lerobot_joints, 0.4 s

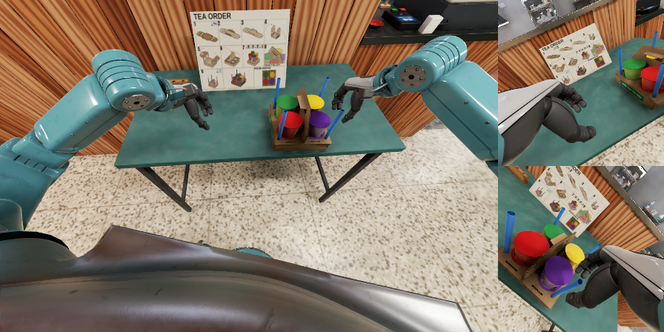R joints 74 41 -59 96 55 -73 30, 601 -188 175, 0 2 -100, 95 31 0, 42, tips 15 18 125, 24 75 126, 6 75 126. L joints 48 52 -36 134 43 -90 78, 475 202 193, 9 -33 -94, -97 -26 0, 41, tips 15 -18 124, 24 -75 125, 6 -75 125. Torso joints 273. Base. Camera 148 13 532, 50 10 -86, 20 -98 0
{"right_j1.pos": 74.0, "right_j2.pos": 40.7, "right_j3.pos": -58.6, "right_j4.pos": 96.0, "right_j5.pos": 54.6, "right_j6.pos": -72.8, "right_j7.pos": 30.4, "right_grip.pos": 44, "right_thumb_x.pos": 14.8, "right_thumb_y.pos": 17.9, "right_thumb_z.pos": 124.8, "right_index_x.pos": 24.1, "right_index_y.pos": 75.2, "right_index_z.pos": 125.7, "right_middle_x.pos": 6.1, "right_middle_y.pos": 75.2, "right_middle_z.pos": 125.7, "left_j1.pos": 48.3, "left_j2.pos": 52.2, "left_j3.pos": -35.6, "left_j4.pos": 134.3, "left_j5.pos": 42.6, "left_j6.pos": -89.6, "left_j7.pos": 78.1, "left_grip.pos": 43, "left_thumb_x.pos": 15.2, "left_thumb_y.pos": -18.5, "left_thumb_z.pos": 124.4, "left_index_x.pos": 23.6, "left_index_y.pos": -74.9, "left_index_z.pos": 125.2, "left_middle_x.pos": 6.0, "left_middle_y.pos": -75.0, "left_middle_z.pos": 125.0, "t1.pos": 273.3, "forward.pos": 0.0, "left.pos": 0.0, "turn_left.pos": 0.0}

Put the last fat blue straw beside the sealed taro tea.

{"right_j1.pos": 76.5, "right_j2.pos": 43.5, "right_j3.pos": -56.2, "right_j4.pos": 100.3, "right_j5.pos": 58.0, "right_j6.pos": -77.4, "right_j7.pos": 30.9, "right_grip.pos": 44, "right_thumb_x.pos": 15.0, "right_thumb_y.pos": 17.9, "right_thumb_z.pos": 124.8, "right_index_x.pos": 24.1, "right_index_y.pos": 75.3, "right_index_z.pos": 125.7, "right_middle_x.pos": 6.0, "right_middle_y.pos": 75.3, "right_middle_z.pos": 125.7, "left_j1.pos": 48.4, "left_j2.pos": 52.1, "left_j3.pos": -35.6, "left_j4.pos": 134.4, "left_j5.pos": 42.6, "left_j6.pos": -89.8, "left_j7.pos": 78.2, "left_grip.pos": 43, "left_thumb_x.pos": 15.5, "left_thumb_y.pos": -18.9, "left_thumb_z.pos": 124.4, "left_index_x.pos": 23.6, "left_index_y.pos": -74.5, "left_index_z.pos": 125.1, "left_middle_x.pos": 6.0, "left_middle_y.pos": -75.6, "left_middle_z.pos": 125.0, "t1.pos": 273.3, "forward.pos": 0.2, "left.pos": 0.1, "turn_left.pos": 0.0}
